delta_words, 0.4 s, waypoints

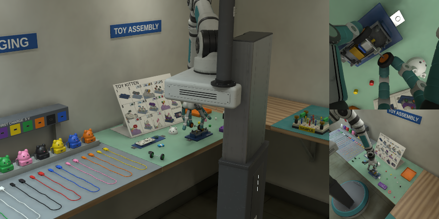R 146 737 2066, 0 100 0, -74 0 67, 50, tips 0 -62 147, 110 -36 132, 11 15 148, -11 15 148, -110 -35 132. Base. Camera 811, 0 30 95, 100 0 0

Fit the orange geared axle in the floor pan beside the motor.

R right 1 down 13 near 1 ccw 1 close 15t500504500i500500500m499498498r501497499l497499498 B500500500
